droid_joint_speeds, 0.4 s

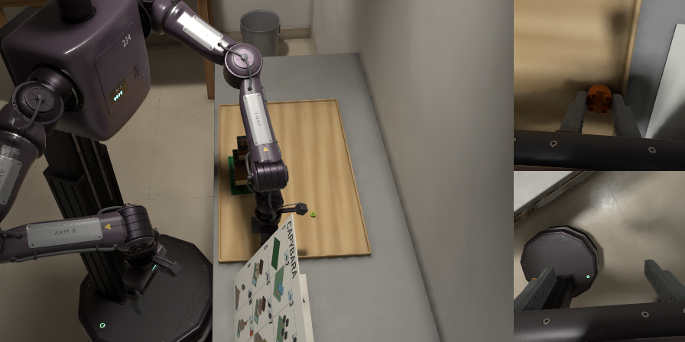R joints 53 77 -83 124 -69 -23 132, 306 -299 128, 0 0 -100, 0 -100 0, 110. L joints 71 -4 -113 51 -62 -2 -8, 496 -19 32, 0 0 -100, 41 -91 0, 30. Torso joints 839. Base. Camera 824 -846 1286, -27 63 -73, 93 37 -3

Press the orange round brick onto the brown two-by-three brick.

[0.00, 0.00, 0.00, 0.00, 0.00, 0.00, 0.00, 0.00, 0.22, 0.66, 0.17, 1.09, -0.19, -0.27, 0.35, 1.00, 0.000, 0.000, 0.000, 0.000]
